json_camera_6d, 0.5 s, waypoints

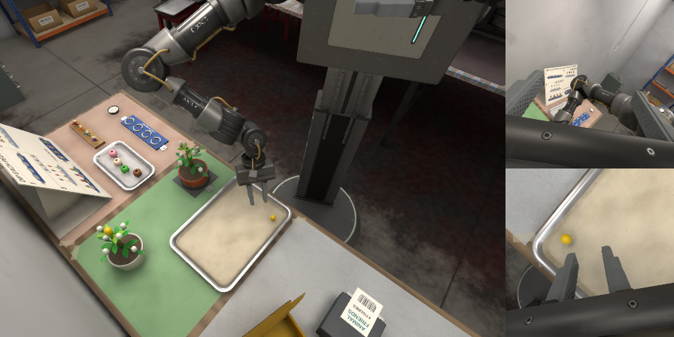R 18 96 907, 11 88 46, -97 19 -14, 31. L 159 -279 422, -99 -7 14, 11 -93 36, 110. Camera 865, 0 -60 -80
{"right": {"position": [0.018, 0.096, 0.907], "rotation": [0.214, 0.434, -0.875, -0.971, 0.194, -0.142], "gripper": 0.031}, "left": {"position": [0.159, -0.279, 0.422], "rotation": [-0.104, -0.367, -0.924, 0.113, -0.928, 0.356], "gripper": 0.110}}

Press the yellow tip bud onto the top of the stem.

{"right": {"position": [0.065, 0.132, 0.918], "rotation": [0.205, 0.430, -0.879, -0.973, 0.184, -0.136], "gripper": 0.031}, "left": {"position": [0.158, -0.279, 0.422], "rotation": [-0.104, -0.368, -0.924, 0.113, -0.928, 0.356], "gripper": 0.110}}
